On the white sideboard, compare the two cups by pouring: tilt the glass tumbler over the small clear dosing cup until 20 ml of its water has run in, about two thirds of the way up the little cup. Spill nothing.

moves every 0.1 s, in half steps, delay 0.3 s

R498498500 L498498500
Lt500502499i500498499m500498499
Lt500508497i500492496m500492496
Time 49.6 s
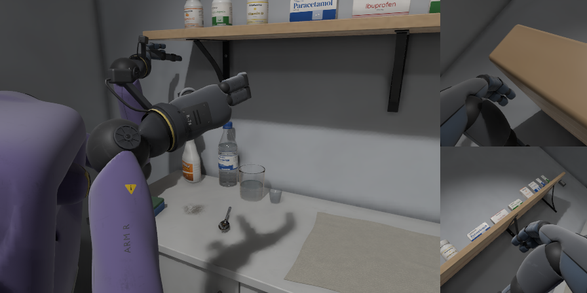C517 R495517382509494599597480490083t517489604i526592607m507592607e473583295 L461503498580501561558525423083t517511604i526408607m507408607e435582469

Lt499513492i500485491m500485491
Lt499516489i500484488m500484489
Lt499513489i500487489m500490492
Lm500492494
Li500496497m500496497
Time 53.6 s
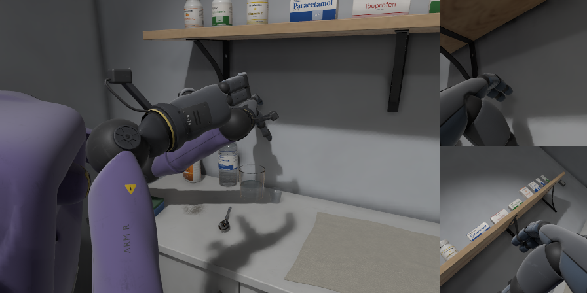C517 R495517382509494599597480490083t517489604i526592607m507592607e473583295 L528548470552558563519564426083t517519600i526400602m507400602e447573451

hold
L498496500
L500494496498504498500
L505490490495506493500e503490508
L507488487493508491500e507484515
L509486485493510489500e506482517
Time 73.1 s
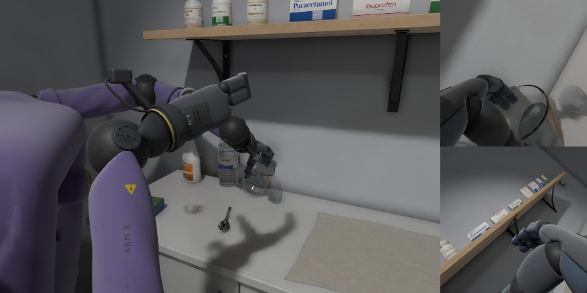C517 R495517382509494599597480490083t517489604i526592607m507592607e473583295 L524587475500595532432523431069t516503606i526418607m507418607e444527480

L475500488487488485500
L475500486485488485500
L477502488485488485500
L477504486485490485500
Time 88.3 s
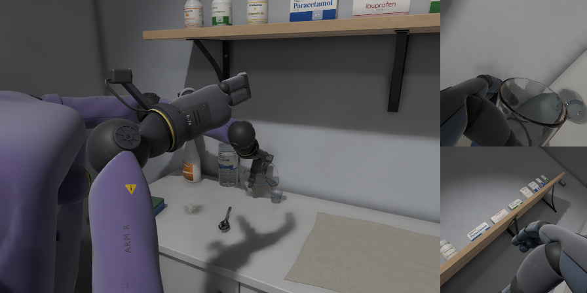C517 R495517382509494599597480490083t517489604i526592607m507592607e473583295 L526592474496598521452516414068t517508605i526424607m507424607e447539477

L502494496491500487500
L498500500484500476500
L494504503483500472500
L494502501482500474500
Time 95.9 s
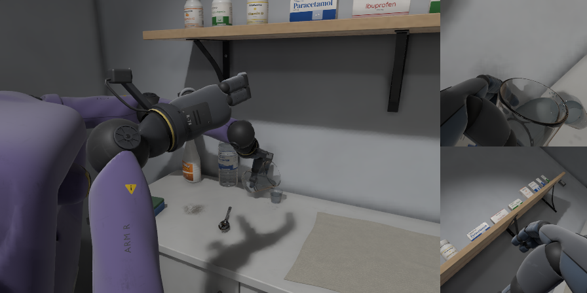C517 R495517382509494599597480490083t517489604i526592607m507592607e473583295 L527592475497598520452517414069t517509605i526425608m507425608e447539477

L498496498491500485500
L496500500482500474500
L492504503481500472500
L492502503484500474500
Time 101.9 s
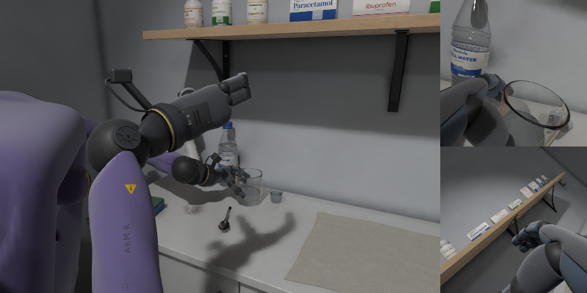C517 R495517382509494599597480490083t517489604i526592607m507592607e473583295 L514597469581557488485501401083t517519600i526400602m507400602e417568498

L445434483e486474519
L454444482
L465456483
L475468486
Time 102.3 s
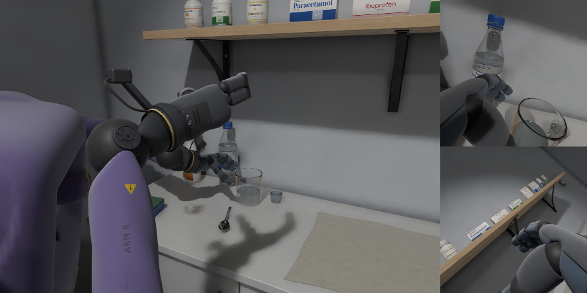C517 R495517382509494599597480490083t517489604i526592607m507592607e473583295 L503584467582557488485501401083t517519600i526400602m507400602e412564502

L485480491
hold
hold
L498496500
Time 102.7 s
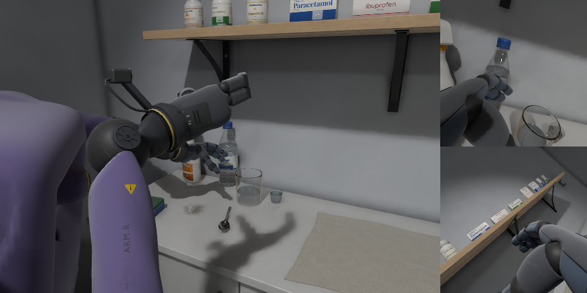C517 R495517382509494599597480490083t517489604i526592607m507592607e473583295 L498577464581557488485501401083t517519600i526400602m507400602e412562503

hold
hold
hold
hold
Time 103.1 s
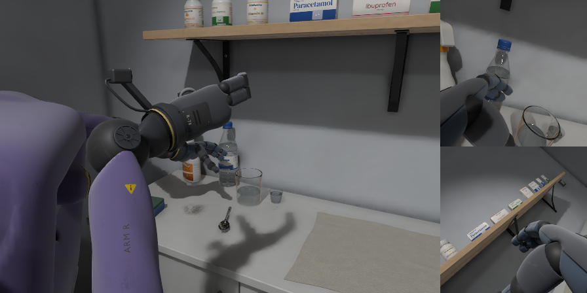C517 R495517382509494599597480490083t517489604i526592607m507592607e473583295 L497577464581557488485501401083t517519600i526400602m507400602e412562503

hold
hold
hold
hold
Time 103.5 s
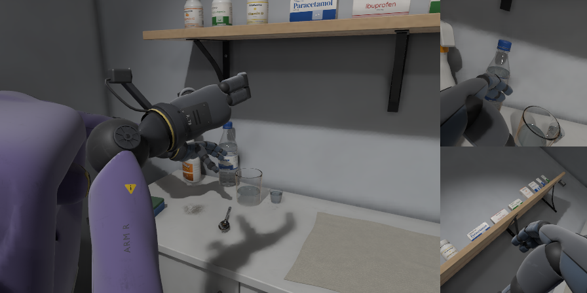C517 R495517382509494599597480490083t517489604i526592607m507592607e473583295 L497577464581557488485501401083t517519600i526400602m507400602e412562503

hold
hold
hold
hold
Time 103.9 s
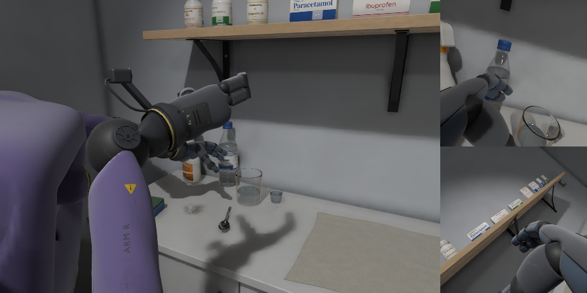C517 R495517382509494599597480490083t517489604i526592607m507592607e473583295 L497577464581557488485501401083t517519600i526400602m507400602e412562503

hold
hold
hold
hold
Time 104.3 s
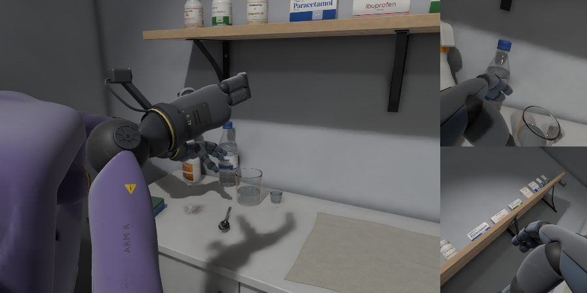C517 R495517382509494599597480490083t517489604i526592607m507592607e473583295 L497577464581557488485501401083t517519600i526400602m507400602e412562503

done
